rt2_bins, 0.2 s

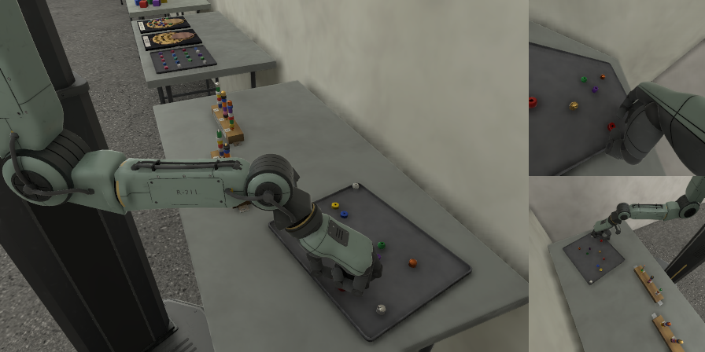R 426 308 28, 2 1 -100, 86 50 3, 12, tips 22 34 129, 24 79 130, 8 52 89, -13 49 80. Base. Camera 635 -65 594, -59 53 -61, 69 73 -3

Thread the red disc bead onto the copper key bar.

0 130 129 120 128 128 128 240 128 132 128 128 124 128 128 128 128 128 128 128 128 128 128
